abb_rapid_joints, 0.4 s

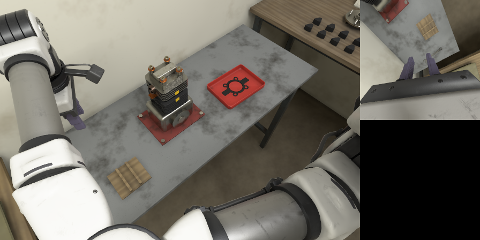R joints -79 100 83 92 80 96 98, 701 288 1013, 1 -1 -100, -93 36 -1, 32. Torso joints 646. Base. Camera 305 287 1458, 45 -32 -84, -63 -77 -4
MoveAbsJ [-78.8,99.7,83.4,91.5,79.9,95.6,97.5], vmax, fine, tool0;
g_MoveTo 32.1;
Set_torso [646.3];
Set_base [0.0,0.0,0.0];

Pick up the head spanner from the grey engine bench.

MoveAbsJ [-79.1,100.2,86.5,75.5,80.9,95.3,81.1], vmax, fine, tool0;
Set_base [0.0,0.2,0.0];
